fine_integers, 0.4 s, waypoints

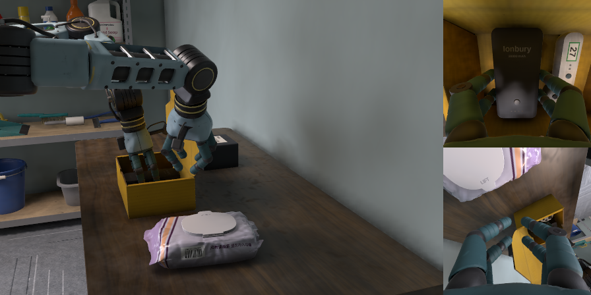R 514 -272 157, 5 46 -89, -88 45 18, 14, tips 19 -16 130, 19 14 131, -19 16 131, -19 -17 131. L 464 -16 39, 17 0 -98, 1 -100 0, 61, tips 19 38 131, 19 -39 131, -19 -39 131, -19 39 131. Base. Camera 308 -1156 445, 29 92 -28, 95 -30 -1
51441,-27177,15703,-14166,24215,5482,1399,1860,-1649,13046,1857,1370,13103,-1857,1571,13077,-1857,-1671,13062,46372,-1555,3911,31293,110,2751,6128,1858,3844,13105,1857,-3904,13128,-1857,-3875,13120,-1857,3875,13098,0,0,0

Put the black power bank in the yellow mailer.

54749,-28651,17303,-17894,18804,6636,234,1860,-1145,13046,1857,596,13105,-1857,954,13076,-1857,-1882,13063,46624,-1425,2511,31268,110,2829,6560,1857,4187,13111,1857,-4242,13130,-1857,-4216,13118,-1857,4211,13100,52,10,1
